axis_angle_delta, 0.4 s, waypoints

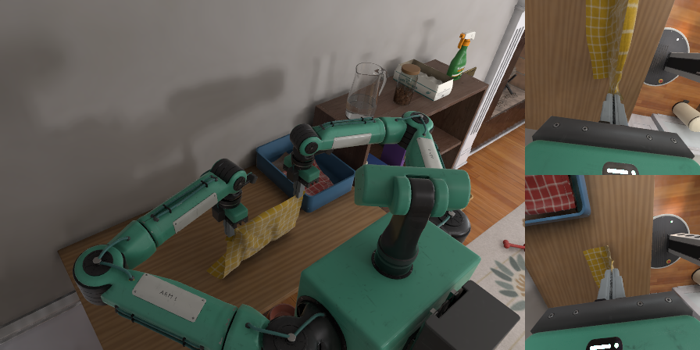R 493 -178 229, 0 0 -100, -100 -1 0, 2. L 489 88 233, 0 0 -100, -100 0 0, 2. Base. Camera -176 545 1158, 57 -49 -66, -62 -78 4

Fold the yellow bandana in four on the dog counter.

right position: -2.4 -0.3 -2.2; rotation: 0.03 0.02 1.00 2.7; gripper: 0.3
left position: -3.3 -0.3 -2.6; rotation: 0.02 -0.01 1.00 2.5; gripper: 0.3
base: 0.0 0.0 0.0
